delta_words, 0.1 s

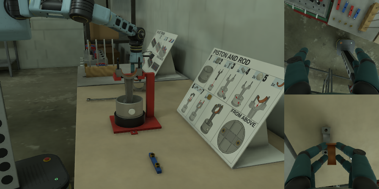R -31 338 1243, -1 100 -1, 4 -1 -100, 18, tips 19 -18 131, 19 17 131, -19 18 131, -19 -17 131. L -562 -6 1774, 0 100 0, 53 0 -84, 112, tips 19 66 131, 19 -66 131, -19 -66 131, -19 66 131. Base. Camera 416, 0 33 95, 100 0 0

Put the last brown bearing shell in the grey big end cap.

R right 9 down 9 away 16 cw 4 close 15t500502500i500496499m500496498r500504498 L right 0 tipaway 0 B500500500
